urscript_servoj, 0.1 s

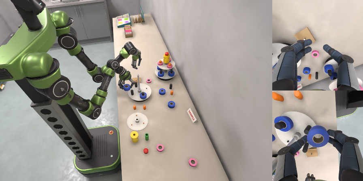R joints -52 14 113 -35 -102 -134, 413 100 134, 0 0 -100, -99 16 0, 48, tips 0 -32 145, 12 33 147, -12 32 147. L joints 10 11 116 -23 -93 -151, 528 343 132, 0 0 -100, 68 73 0, 30, tips 0 24 145, 12 -24 147, -12 -24 147. Torso joints 646. Base. Camera 439 -803 1044, 3 68 -73, 99 -13 -7
servoj([-0.9003, 0.2382, 1.9776, -0.6066, -1.7820, -2.3428]) # right
rq_move(159) # right
set_thumb([0.000, -0.032, 0.145]) # right
set_index([0.012, 0.033, 0.147]) # right
set_middle([-0.012, 0.032, 0.147]) # right
servoj([0.1717, 0.1960, 2.0310, -0.4021, -1.6306, -2.6435]) # left
rq_move(194) # left
set_thumb([0.000, 0.024, 0.145]) # left
set_index([0.012, -0.024, 0.147]) # left
set_middle([-0.012, -0.024, 0.147]) # left
set_torso([0.646])
set_base([0.000, 0.000, 0.0000])

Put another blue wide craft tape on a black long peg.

servoj([-0.8271, 0.2689, 1.9198, -0.5640, -1.7280, -2.3800]) # right
rq_move(188) # right
set_thumb([0.000, -0.022, 0.143]) # right
set_index([0.012, 0.024, 0.145]) # right
set_middle([-0.012, 0.024, 0.145]) # right
rq_move(193) # left
set_base([0.000, 0.000, -0.0002])
